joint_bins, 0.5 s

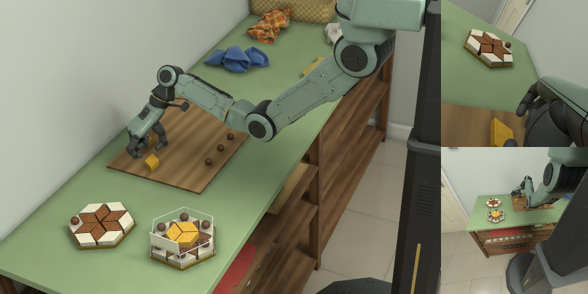R joints 9 39 69 33 -90 -61, 746 20 839, 1 0 -100, 54 84 0, 26, tips 22 25 129, 23 88 131, 8 52 89, -13 48 80. Torso joints 582. Base. Camera -228 1336 1996, 39 -72 -58, -90 -42 -8

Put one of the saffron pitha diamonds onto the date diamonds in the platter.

129 128 127 129 129 129 59 128 128 128 128 128 128 128 128 128 128 128 128 128 128 128 128
